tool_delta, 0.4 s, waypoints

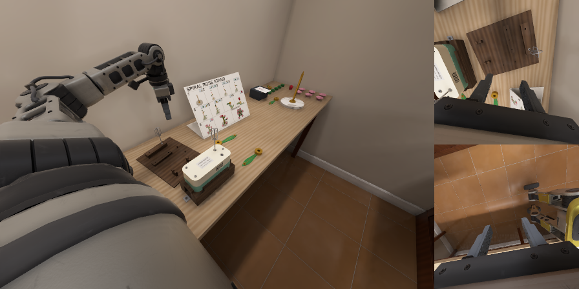R 346 207 -22, 0 100 0, -71 0 -71, 60. L -208 305 534, 1 100 -1, -41 1 91, 56. Base. Head 45 42. Camera 552, 0 67 74, 100 0 0

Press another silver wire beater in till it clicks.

R501501500500500500500 L559576544499500441500 B500500500 E499500
